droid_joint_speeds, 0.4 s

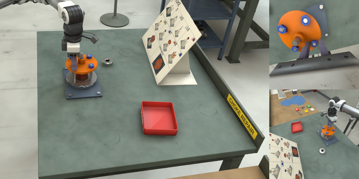R joints -39 93 83 120 84 94 115, 632 -150 122, 0 -1 -100, -28 -96 1, 31. Torso joints 662. Base. Camera 327 -1217 896, 38 68 -62, 90 -42 10

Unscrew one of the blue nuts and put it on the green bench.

[0.00, -0.11, 0.00, 0.00, 0.09, 0.05, 0.84, 1.00, 0.020, 0.000, 0.000, 0.000]
